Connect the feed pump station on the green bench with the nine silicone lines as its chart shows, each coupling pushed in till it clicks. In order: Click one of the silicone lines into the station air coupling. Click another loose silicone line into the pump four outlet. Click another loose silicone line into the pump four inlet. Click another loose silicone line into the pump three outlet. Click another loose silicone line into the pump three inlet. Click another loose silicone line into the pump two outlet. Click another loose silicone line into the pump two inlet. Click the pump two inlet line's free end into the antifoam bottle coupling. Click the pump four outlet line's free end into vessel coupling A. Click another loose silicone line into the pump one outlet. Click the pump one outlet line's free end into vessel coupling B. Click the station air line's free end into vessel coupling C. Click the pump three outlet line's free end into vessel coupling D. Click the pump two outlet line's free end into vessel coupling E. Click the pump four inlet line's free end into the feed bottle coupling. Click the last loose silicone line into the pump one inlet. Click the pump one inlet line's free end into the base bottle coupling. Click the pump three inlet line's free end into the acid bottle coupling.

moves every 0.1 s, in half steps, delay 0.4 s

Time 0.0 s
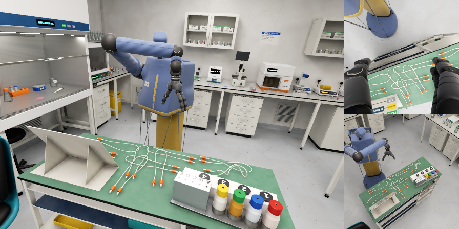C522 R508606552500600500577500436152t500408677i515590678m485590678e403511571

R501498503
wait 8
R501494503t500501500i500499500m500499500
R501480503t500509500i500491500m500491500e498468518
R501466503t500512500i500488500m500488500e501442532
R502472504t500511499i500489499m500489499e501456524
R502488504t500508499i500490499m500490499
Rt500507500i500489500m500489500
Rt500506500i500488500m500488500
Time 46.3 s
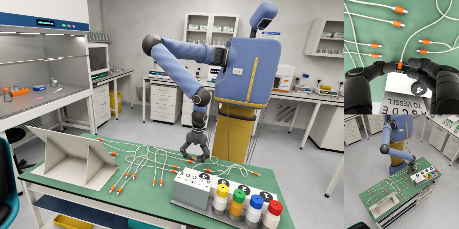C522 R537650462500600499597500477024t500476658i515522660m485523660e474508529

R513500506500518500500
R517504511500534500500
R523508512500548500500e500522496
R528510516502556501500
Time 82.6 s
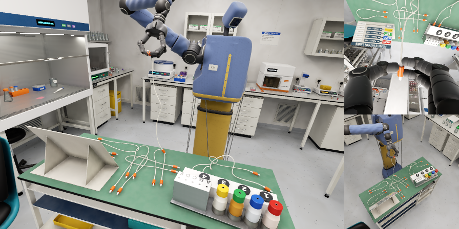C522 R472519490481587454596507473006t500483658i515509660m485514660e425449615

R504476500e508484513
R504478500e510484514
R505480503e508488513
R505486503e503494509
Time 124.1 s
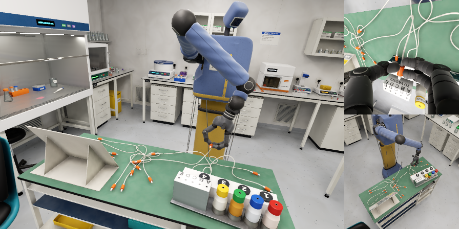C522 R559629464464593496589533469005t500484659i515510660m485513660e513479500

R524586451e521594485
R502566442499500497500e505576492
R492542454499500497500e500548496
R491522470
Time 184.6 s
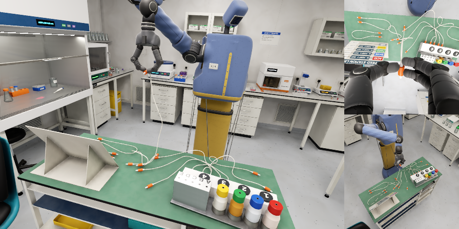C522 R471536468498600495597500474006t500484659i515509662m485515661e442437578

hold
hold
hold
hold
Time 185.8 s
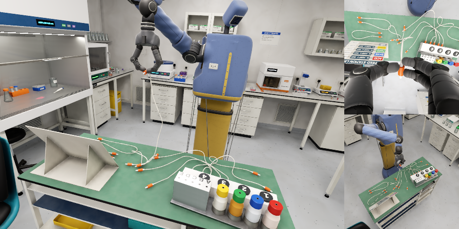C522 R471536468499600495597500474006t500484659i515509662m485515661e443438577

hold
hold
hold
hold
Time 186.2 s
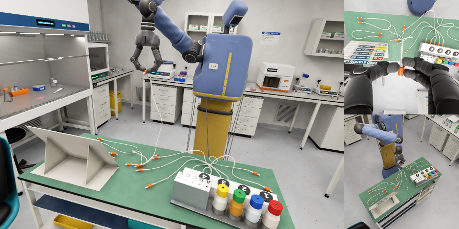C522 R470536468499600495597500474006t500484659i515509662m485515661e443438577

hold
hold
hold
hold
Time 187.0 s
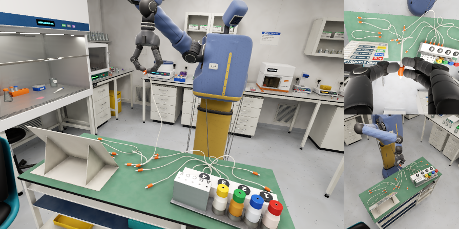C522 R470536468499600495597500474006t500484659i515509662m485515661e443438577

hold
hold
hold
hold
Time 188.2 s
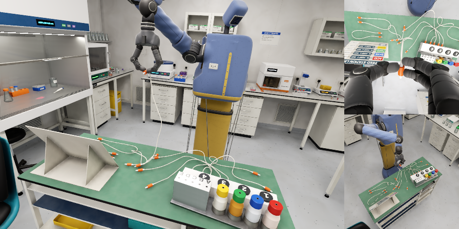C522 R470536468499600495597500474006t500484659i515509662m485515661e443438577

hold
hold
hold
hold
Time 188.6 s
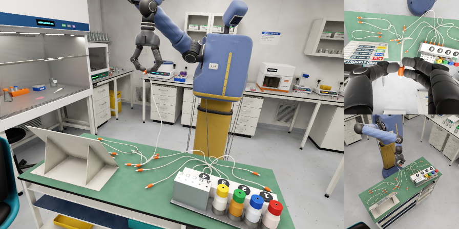C522 R470536468499600495597500474006t500484659i515509662m485515661e443438577

hold
hold
hold
hold
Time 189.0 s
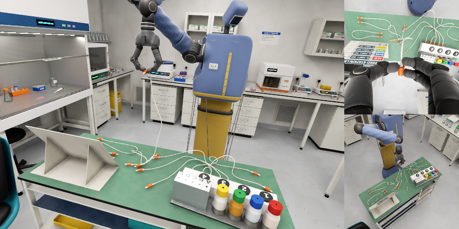C522 R470536468499600495597500474006t500484659i515509662m485515661e443438577

hold
hold
hold
hold
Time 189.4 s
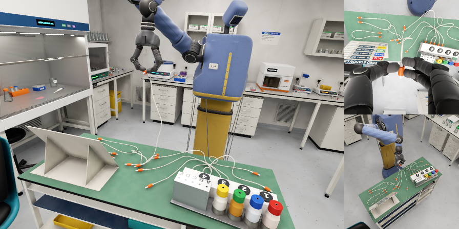C522 R470536468499600495597500474006t500484659i515509662m485515661e443438577

hold
hold
hold
hold
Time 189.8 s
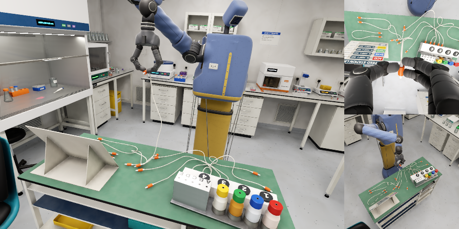C522 R470536468499600495597500474006t500484659i515509662m485515661e443438577

hold
hold
hold
hold
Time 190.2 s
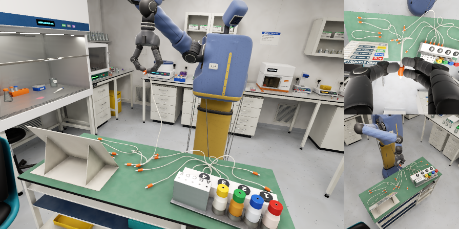C522 R470536468499600495597500474006t500484659i515509662m485515661e443438577

hold
hold
hold
hold
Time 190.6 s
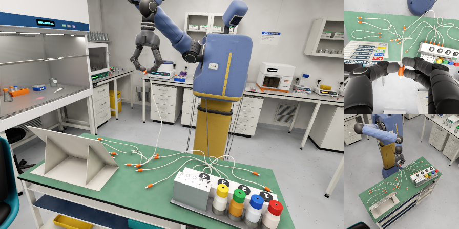C522 R470536468499600495597500474006t500484659i515509662m485515661e443438577

hold
hold
hold
hold
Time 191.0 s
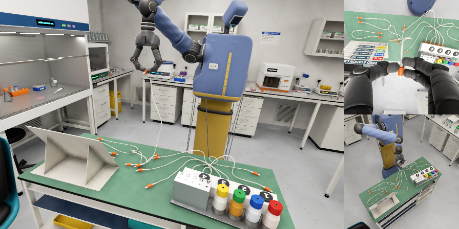C522 R470536468499600495597500474006t500484659i515509662m485515661e443438577

hold
hold
hold
hold
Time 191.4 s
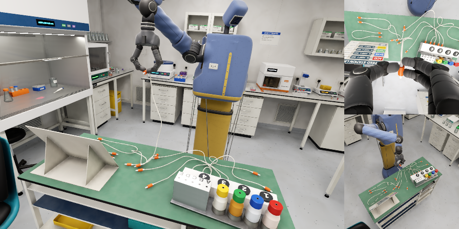C522 R470536468499600495597500474006t500484659i515509662m485515661e443438577

hold
hold
hold
hold
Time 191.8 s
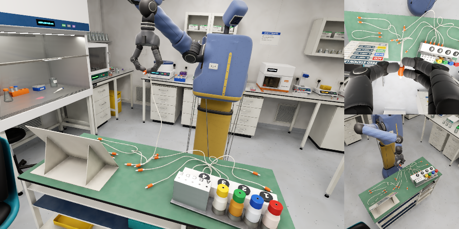C522 R470536468499600495597500474006t500484659i515509662m485515661e443438577

hold
hold
R514498504
R527500510
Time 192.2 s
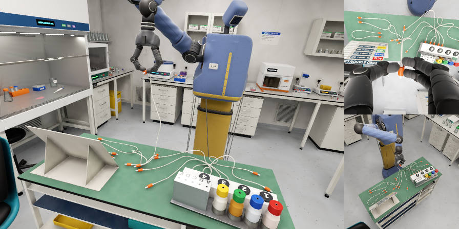C522 R471536468499600495597500474006t500484659i515509662m485515661e443438577

R547500516
R562500519
R572502521e508496491
R574504522
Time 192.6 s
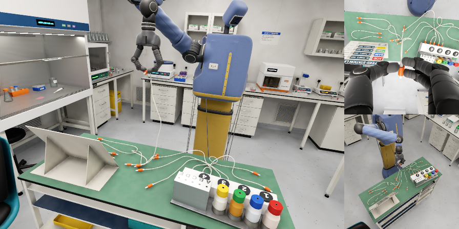C522 R471536468499600495597500474006t500484659i515509662m485515661e443438577

R576504523
R572504521
R575502517e515496481
R576502516e519494479
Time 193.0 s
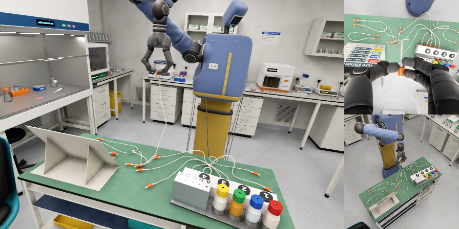C522 R485537471498600495597501474006t500484659i515509662m485515661e444437577

R578502512e521496475
R576504511
R577502510
R576502508
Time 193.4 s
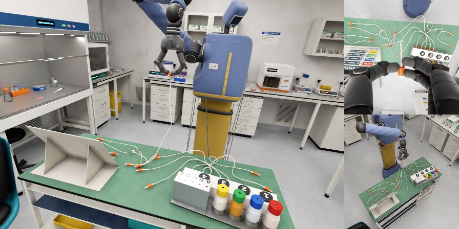C522 R498539475498600495597501474006t500484659i515509662m485515661e447435574

R574504507e528496468
R572504506
R563502505
R552502505
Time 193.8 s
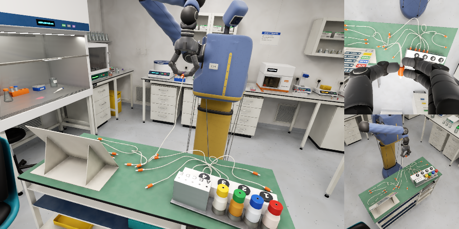C522 R516540477498600495597500474006t500484659i515509662m485515661e452434568

R536500504
R522498502
R511498502t500506497i500494496m500495497
hold
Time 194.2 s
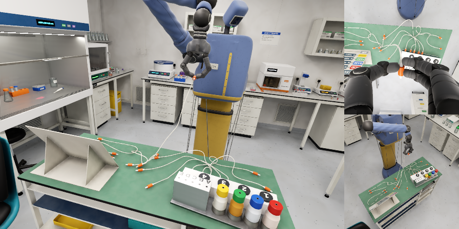C522 R530541477498600495597500474006t500484659i515509662m485515661e458432561

hold
Rt500507497i500493496m500494497
hold
Rt500508496i500492496m500493497
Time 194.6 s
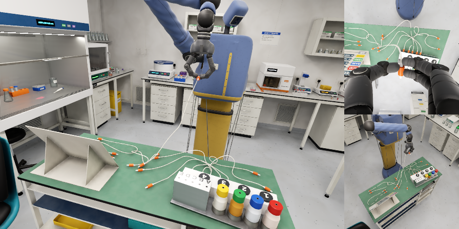C522 R534541478499600495597500474005t500484659i515509662m485515661e460432559

R506498502
R514502500502500501500
R527510496t500509495i500491495m500492496
R551524488501502503500e533504460
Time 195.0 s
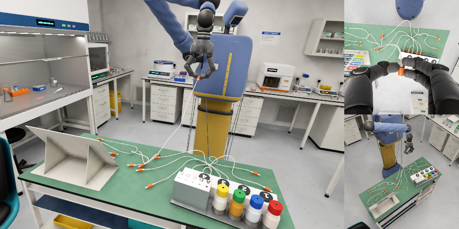C522 R534541478499600495597500474005t500484659i515509661m485515661e460432559

R573536483501504503500t500510494i500490494m500491495e554506439
R593546477501506506500e570512421
R602554475501508506500t500511494m500490495e580522414
R601564477501508506500e582530415
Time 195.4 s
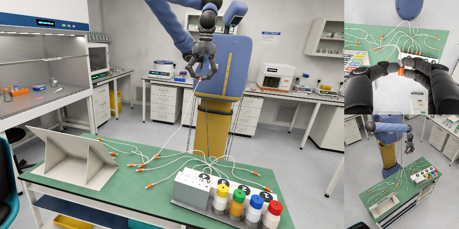C522 R536543477498600496597500474005t500484659i515509662m485515661e462432557

R595570478501508506500t500512493i500489493m500489494e583536416
R590576479501506506500t500513493e584542418
R584582481501506506500t500513492i500488493e583550423
R579588482500506504500t500514492m500488494e581556426
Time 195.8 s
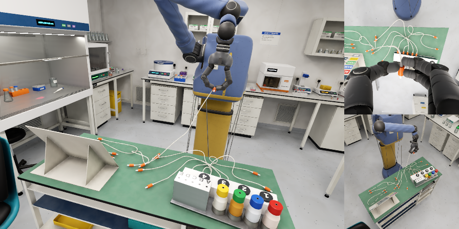C522 R557555471494600498595505469005t500484659i515509662m485514661e478434541

R574594481498504506500i500487492
R566600483498504506500
R560606484498504506500t500515491m500487493e572574440
R551608483500504504500e568576446
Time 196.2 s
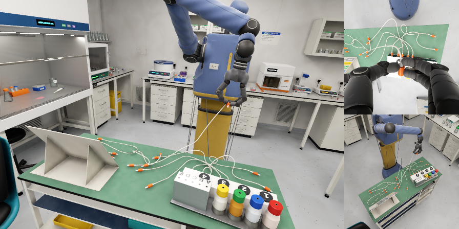C522 R575572466489599500593510465005t500484659i515508661m485515661e497442523

R543610485498502506500t500516490i500486491m500486492e563578450
R535612487497502505500e558582454
R529616488497502505500e553586458
R525618487497502505500t500517489i500485491m500485492e553590463
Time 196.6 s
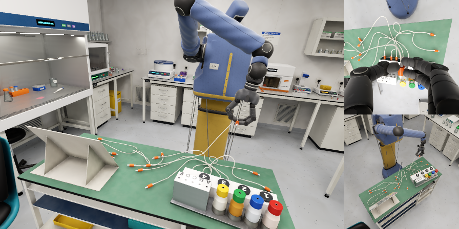C522 R589594462484599501591515462004t500484659i515508661m485515661e515456508

R521616485497502505500e552592467
R516614482e546590473
R510618480496502502500e541592477
R504618476495502504500e539596480
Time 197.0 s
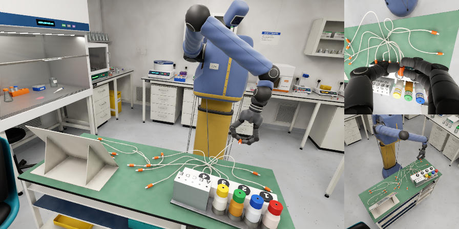C522 R595616459481598501590518460004t500484659i515508661m485515661e529473499

R500614471
R494592458496500502500e506608487
R487572446e485616490
R483548453e484586495
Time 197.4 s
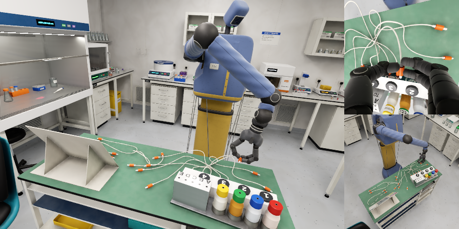C522 R599645454477597501588521458004t500484659i515508661m485514661e540492492

R485528469e494546498
R493510486e498522499
R498498496t500516490i500486492e499508497
Rt500513492i500489493m500489494
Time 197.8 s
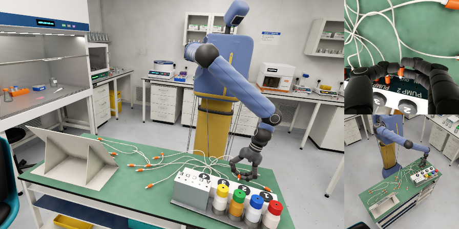C522 R598664445475597500588522458004t500484659i515508661m485514661e543514490

hold
hold
hold
hold
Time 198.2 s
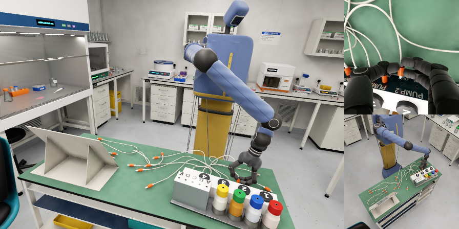C522 R596667441475597499588522458004t500484659i515508661m485514661e543520489

R499498502
hold
R499498502
hold
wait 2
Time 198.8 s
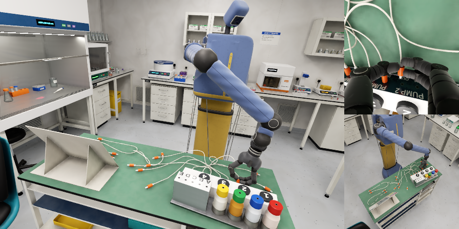C522 R596667441475597499588522458004t500484659i515508661m485514661e542520489

R503496499496494502500e501510498
R506496494493488503500
R502496489e498516499
R497496486
R493498486e494522498
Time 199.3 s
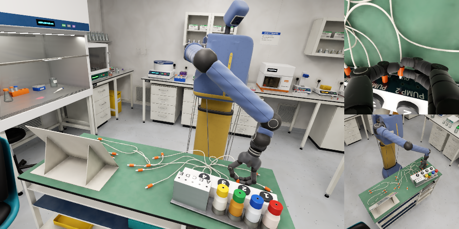C522 R596667441475597498588522458004t500484659i515508661m485514661e542520489

R494498487e497516501
R497500491
R497498491
R497498493
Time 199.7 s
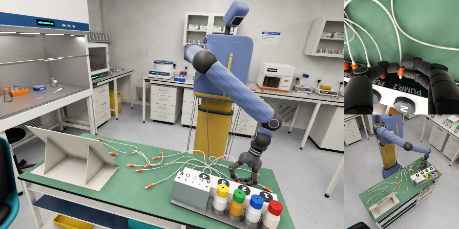C522 R596667439474597495590522462004t500484659i515507661m485514661e542522489

R497496493
R496496495t500515491i500488493m500487493
Rt500516490i500487492m500486492
Rt500518489i500486492m500485492
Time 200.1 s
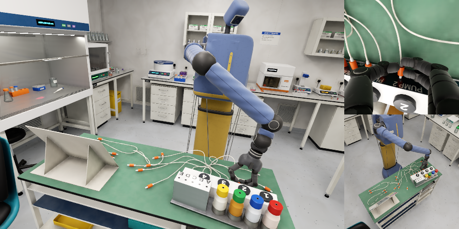C522 R595667436474597495590522462004t500484659i515507661m485514661e541524489

Rm500485491
hold
Ri500485491
hold
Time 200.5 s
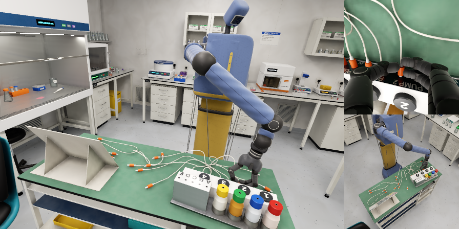C522 R594667435474597495590522462004t500484659i515507661m485514661e541524489

R498498499500494500500
R494498494502488501500
R494498491502490501500
R494498487
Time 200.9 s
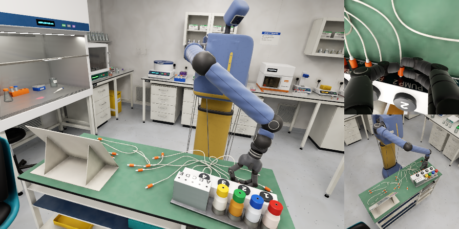C522 R594667435474597495590522462004t500485660i515507661m485514661e541524490

R493498481
R493498478
hold
hold
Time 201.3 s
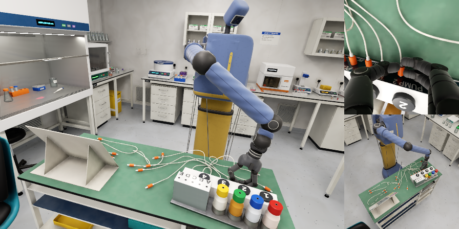C522 R594667435474596494592523468004t500485660i515507661m485514661e541523489

R497498491
R499498494
R498498496
hold
